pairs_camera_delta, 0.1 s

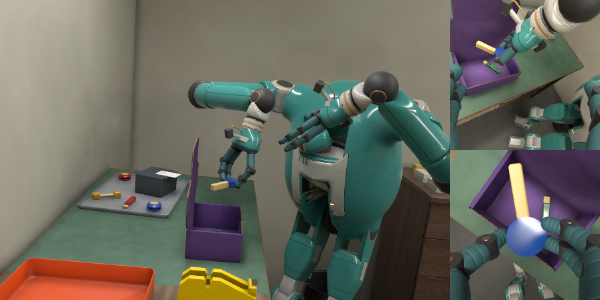R 21 83 1246, -35 94 0, -62 -23 75, 34, tips 0 -26 145, 12 25 146, -12 26 146. L 187 -51 1123, -62 34 71, 53 -49 70, 126, tips 0 75 145, 12 -74 147, -12 -74 147. Base. Camera 548, 8 -97 -22

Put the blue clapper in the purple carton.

R: position x=-23 y=+60 z=-7 rotation rx=+0.5 ry=+3.9 rz=+2.0 grip=-15 thumb thumb_x=+0 thumb_y=+18 thumb_z=-6 index index_x=+0 index_y=-15 index_z=-4 middle middle_x=+0 middle_y=-14 middle_z=-4 | L: position x=+0 y=+0 z=+0 rotation rx=+0.0 ry=+0.0 rz=+0.1 | base forward=+0 left=+0 turn_left=+0.0
